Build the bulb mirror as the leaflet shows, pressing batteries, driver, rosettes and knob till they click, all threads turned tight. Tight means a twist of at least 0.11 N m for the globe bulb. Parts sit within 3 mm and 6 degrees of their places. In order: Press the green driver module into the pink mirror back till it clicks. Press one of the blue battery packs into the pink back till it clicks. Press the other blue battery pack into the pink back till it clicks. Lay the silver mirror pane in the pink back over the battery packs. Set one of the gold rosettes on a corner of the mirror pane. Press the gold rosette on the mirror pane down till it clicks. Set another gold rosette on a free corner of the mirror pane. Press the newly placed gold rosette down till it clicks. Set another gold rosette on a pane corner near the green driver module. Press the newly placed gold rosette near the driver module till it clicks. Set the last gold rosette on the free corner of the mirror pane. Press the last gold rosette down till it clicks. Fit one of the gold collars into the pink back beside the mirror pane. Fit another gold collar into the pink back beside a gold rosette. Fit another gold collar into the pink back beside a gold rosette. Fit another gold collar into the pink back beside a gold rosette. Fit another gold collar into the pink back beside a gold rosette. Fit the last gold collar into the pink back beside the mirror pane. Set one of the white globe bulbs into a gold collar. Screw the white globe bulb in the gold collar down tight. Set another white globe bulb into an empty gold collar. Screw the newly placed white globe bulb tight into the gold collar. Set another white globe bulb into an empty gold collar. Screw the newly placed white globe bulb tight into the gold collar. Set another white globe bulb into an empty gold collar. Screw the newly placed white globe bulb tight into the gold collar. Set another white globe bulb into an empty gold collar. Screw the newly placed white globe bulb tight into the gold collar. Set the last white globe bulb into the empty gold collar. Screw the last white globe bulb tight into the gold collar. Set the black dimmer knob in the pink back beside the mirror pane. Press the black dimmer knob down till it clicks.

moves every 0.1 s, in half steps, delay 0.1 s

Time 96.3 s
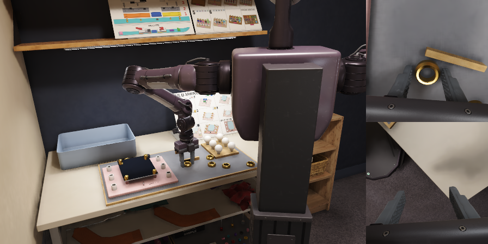C520 R622638559500600500527500596069e681543524 L499668557500600500585500553040e454554518

L502498498500500500490
L500498498500500500490
L500496498500500500490
L500482498
L498464498500498500500
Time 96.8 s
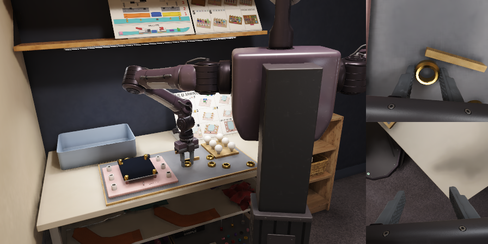C520 R622638559500600500527500596069e681543524 L499668557500600500585500553039e454553518

L486442491500488500500
L465432482500476500500
L434448473500458500500
L412472464500442502500
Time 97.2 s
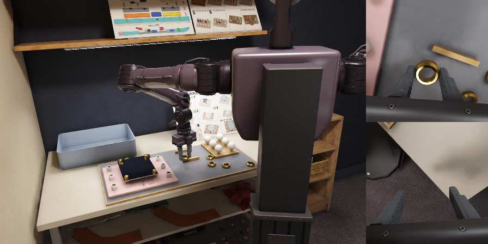C520 R622638559500600500527500596069e681543524 L496657555500600500579500561039e449551509

L406484461500438502500
L414488465500442500500e489502418
L438492472500456500500e496506442
L465494484500474500500e499506469
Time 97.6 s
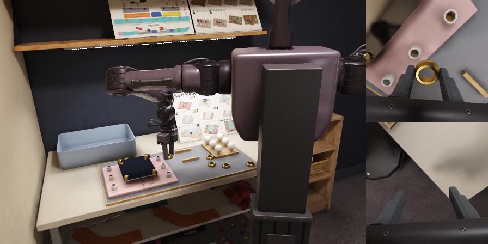C520 R621638559500600500527500596069e681543524 L476652547500600500545500589039e445550489

L485496493500488502500
L497498495
hold
hold
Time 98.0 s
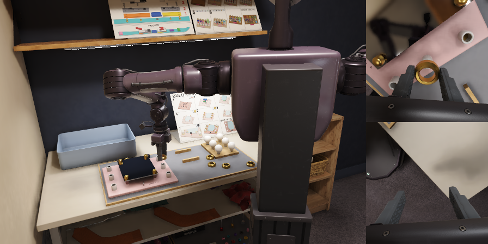C520 R622638559500600500527500596069e681543524 L471651546500600500533500594039e445550484

L502516498
L502532498
L500536498
L502534498
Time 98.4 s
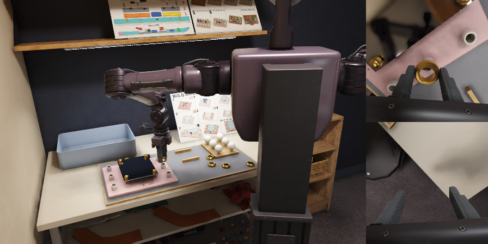C520 R622638559500600500527500596069e681543524 L471655545500600500533500594039e445550486

L502528498
L500522498
L501518496
L500516498
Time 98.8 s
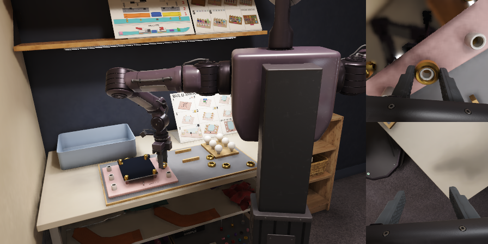C520 R622638559500600500527500596069e681543524 L471662545500600500533500594039e445550490

L500510498
hold
hold
L502500498500500500512
hold
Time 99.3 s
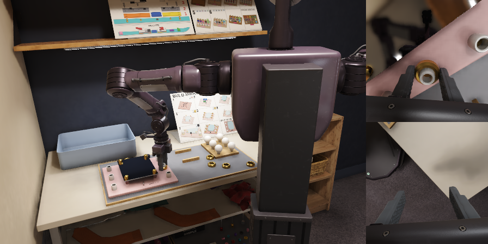C520 R622638559500600500527500596069e681543524 L471664545500600500533500594039e445550492

hold
hold
hold
hold
L500486498
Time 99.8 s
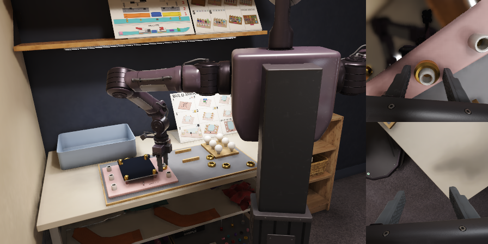C520 R622638559500600500527500596069e681543524 L471665546500600500533500594051e445550492

L500468498
L496444501500506500500
L484418507500514500500
L458426522500530500503
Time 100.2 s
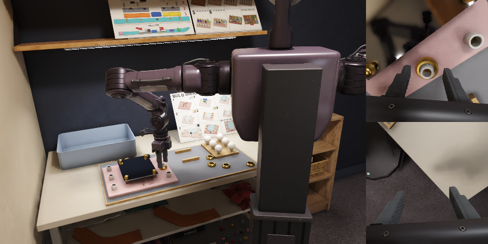C520 R622638559500600500527500596069e681543524 L470658546500600500535500594051e445550488

L424462541500556500500
L400490554500572500504
L395500559500576500500
L397500557500576502500
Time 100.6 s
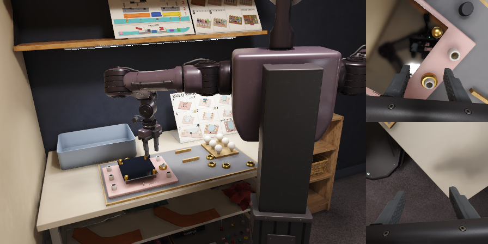C520 R622638559500600500527500596069e681543524 L455648554500600500567500574055e445549487

L398496556500576502500
L403506551502572500503
L412526546502566500500
L435538533502548502500e524508577
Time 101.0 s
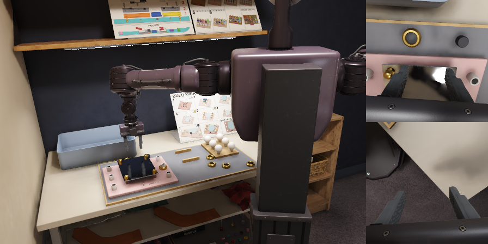C520 R622638559500600500527500596069e681543524 L432649567501600500597499526058e447550501

L468542517502526502500
L491532504
hold
hold
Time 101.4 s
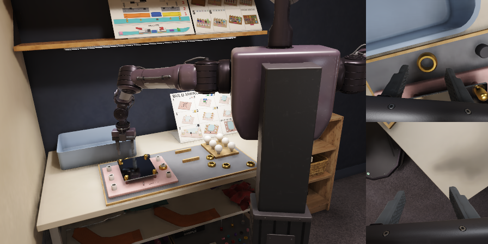C520 R622639560500600500527500596069e681543524 L423658572501600500600499503058e450552512

hold
hold
hold
hold
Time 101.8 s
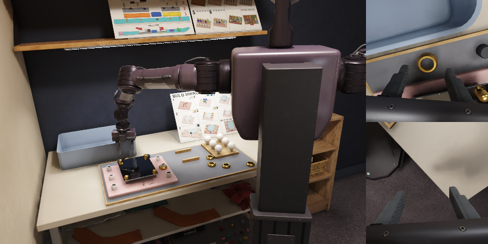C520 R622638559500600500527500596069e681543524 L423658572500600500600500503058e450552512

L502498498
hold
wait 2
L503516497
L503534497
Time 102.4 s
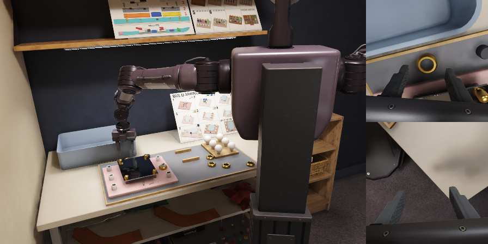C520 R622638559500600500527500596069e681543524 L423658572500600500600500503058e450552512

L503540497
L500536498
L500522498
L503508497500500500460
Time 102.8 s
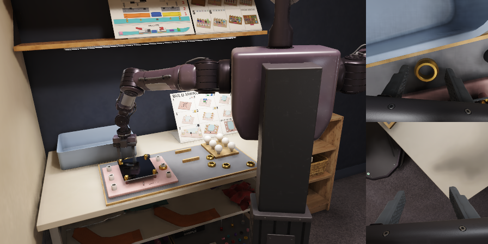C520 R622638559500600500527500596069e681543524 L423667572500600500600500503058e452555515

L502500498500500500460
L500498498500500500460
L501496496500500500460
L503496497500500502461
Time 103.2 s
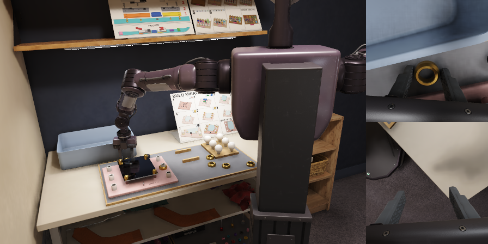C520 R622638559500600500527500596069e681543524 L423668572500600500600500503039e453556516

hold
L502494498
L500478498
L501458496
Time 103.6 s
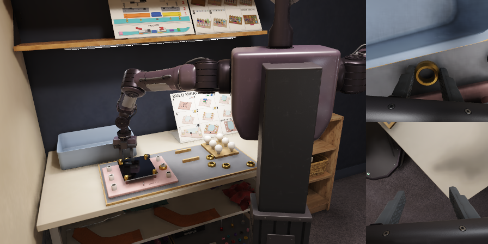C520 R622638559500600500527500596069e681543524 L423668572500600500600500503039e453556516

L497428487500506500500
L488408473500514500500
L470430440500528498500
L454468412500544498500
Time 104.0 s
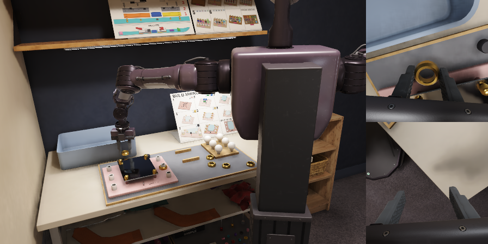C520 R622638559500600500527500596069e681543524 L421654570499600500600501498039e449550508

L448494401500550500500e484502431
L451506407500548500500e492508443
L464508431500536500500
L477502456500522500500
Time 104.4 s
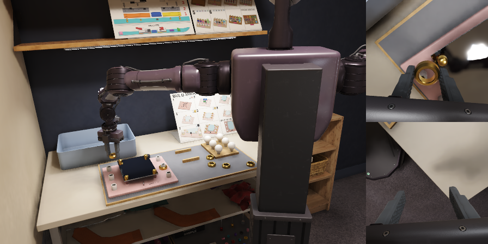C520 R621638559500600500527500596069e681544524 L411651550500600500593500464039e445550491

L491500477498512502500
hold
L502498498500500500500
hold
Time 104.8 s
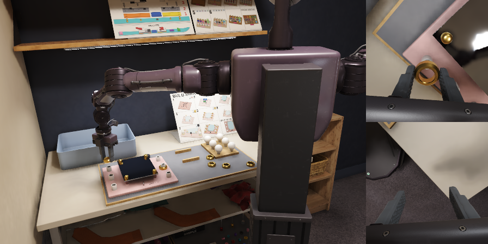C520 R622638559500600500527500596069e681543524 L407652544500600500589500454039e445550488

L501500496
L503514497
L502530498
L500536498
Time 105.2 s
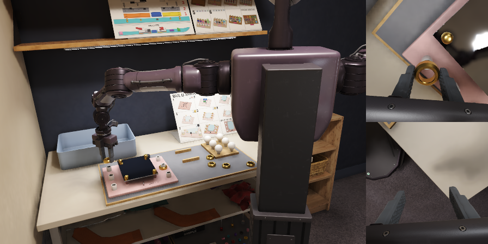C520 R622638559500600500527500596069e681543524 L407653544500600500589500454039e445550489

L500534498
L501526496
L503520497
L503518497
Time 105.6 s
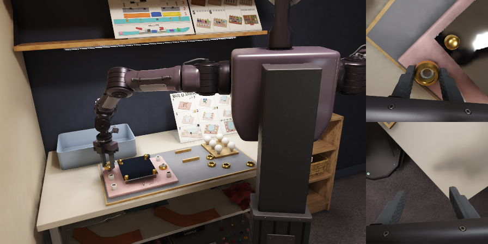C520 R622638559500600500527500596069e681543524 L407661544500600500589500454039e445550493

L502516498
L502510498
hold
hold
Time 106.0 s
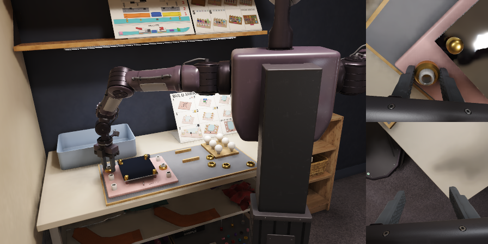C520 R622638559500600500527500596069e681543524 L407665544500600500589500454039e446551495

L500500498500500500512
hold
hold
hold
L500496498
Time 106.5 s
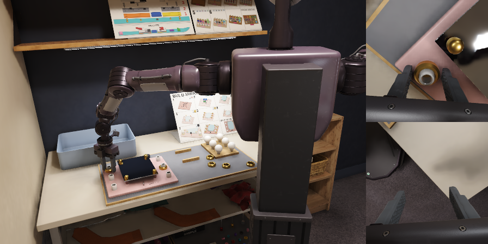C520 R622638559500600500527500596069e681543524 L408665544500600500589500454051e446551496

L502476498
L504452499
L521422498502496500500
L545406500500490500500
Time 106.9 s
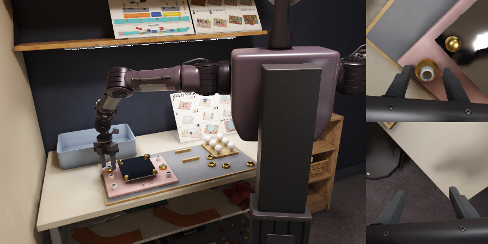C520 R621638560500600500527500596069e681543524 L407660544500600500589500454051e445550492

L579434503500482500500
L611476508500476500500
L627502509498474500500
L629510510500474500503
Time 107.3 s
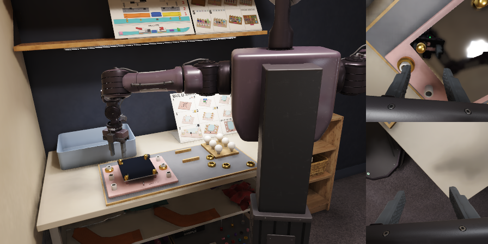C520 R622638559500600500527500596069e681543524 L424647545500600500594501466051e445549480

L627514507500474498500e502510509
L627512507500472498500
L627510509500472500500
L627514507500474500500
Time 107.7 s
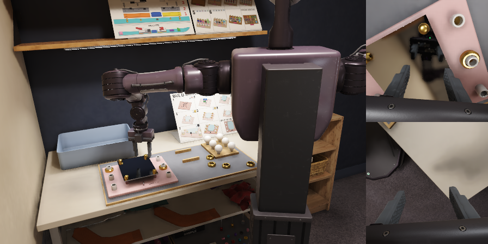C520 R622638559500600500527500596069e681543524 L452650548500600500599501485054e445550481

L627514509500474498500
L627512507500472498500
L625512507500472498500
L625512509500472500503
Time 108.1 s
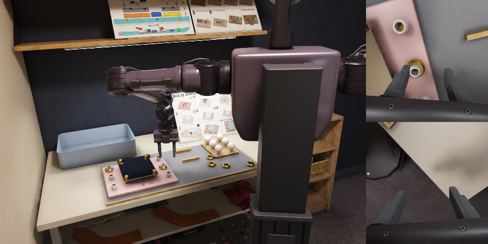C520 R622638559500600500527500596069e681543524 L480653550499600500600500506054e445550494

L627512509500472500500
L627512509500472498504e553506616
L625510507500474498500
L617508507502474500500
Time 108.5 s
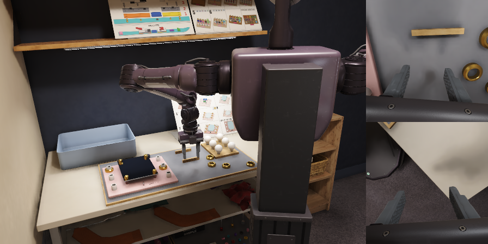C520 R622638559500600500527500596069e681543524 L508656553500600500596500526058e453551518

L591508504500480500500
L561504503500488500500
L529502500500492498500
hold
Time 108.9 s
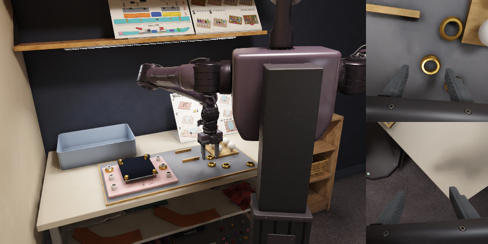C520 R622639559500600500527500596069e681543524 L528658554499600500592501540058e466554535

hold
hold
hold
hold
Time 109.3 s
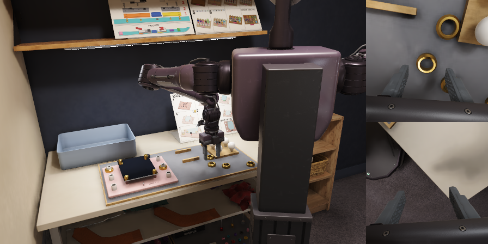C520 R622638559500600500527500596069e681543524 L529658554500600500591500542058e466555535

hold
hold
L498500500
hold
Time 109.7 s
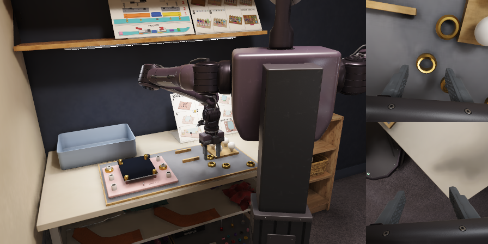C520 R622638559500600500527500596069e681543524 L529658555500600500591500541058e466555535

L500498498
hold
L501508496
L501526496
L501536496
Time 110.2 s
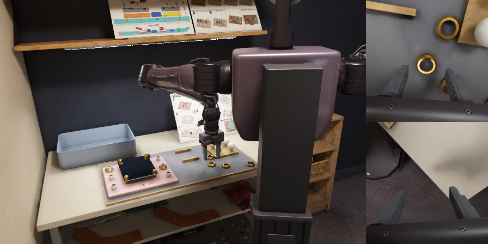C520 R622638559500600500527500596069e681543524 L529659555500600500591500541058e466555535

L501538496
L501530496
L500516498
L500506498500500500460
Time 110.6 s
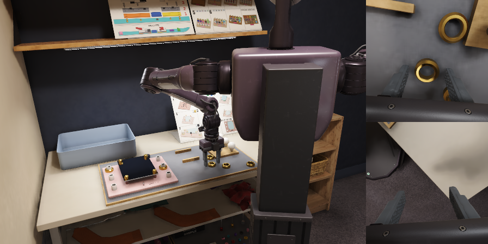C520 R622638559500600500527500596069e681543524 L529667554500600500591500542058e468559536

L500500498500500500460
L500498498502500500460
hold
hold
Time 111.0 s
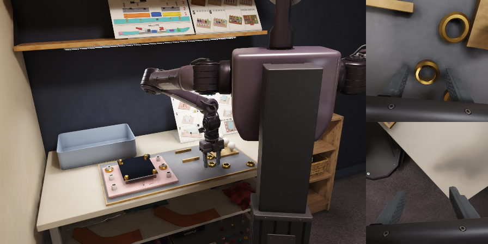C520 R622638559500600500527500596069e681543524 L529668554500600500591500541058e468559537

L500498498500500500460
L500498498500500500490
L500500498500500500490
L491496494500500500490
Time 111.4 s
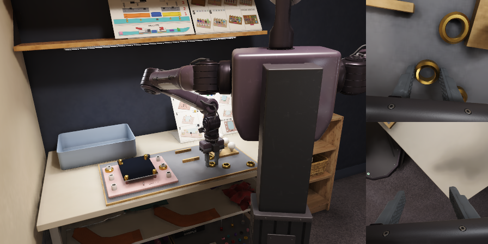C520 R622638559500600500527500596069e681543524 L529668554500600500591500542039e468559537

L477492485500496500500
L455484474500490500500e464482466
L427474458500484500500
L409468447500480500500
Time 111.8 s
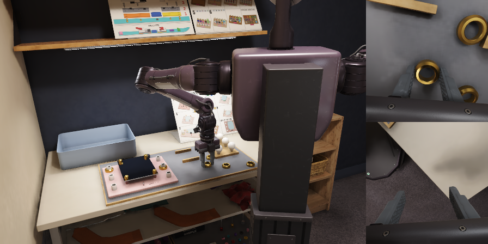C520 R622639559500600500527500596069e681543524 L521665550500600500589500546039e463557532

L402468442500478500500
L402468442500478500500
L404468444500478502500
L406468445498478502500
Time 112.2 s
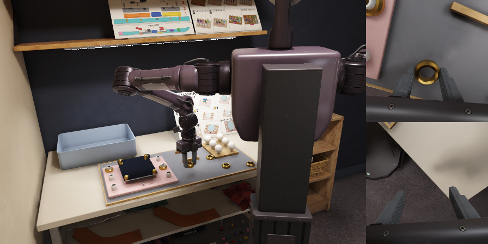C520 R621638559500600500527500596069e681543524 L500658538501600501580499560039e448552505

L406468445498478500500
L420474454500482500500e500490379
L444482465500486502500
L471488481500492502500
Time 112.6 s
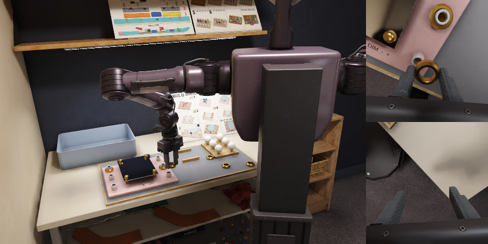C520 R622638559500600500527500596069e681543524 L481652527501600500570499572039e445548474

L489494494
hold
hold
hold
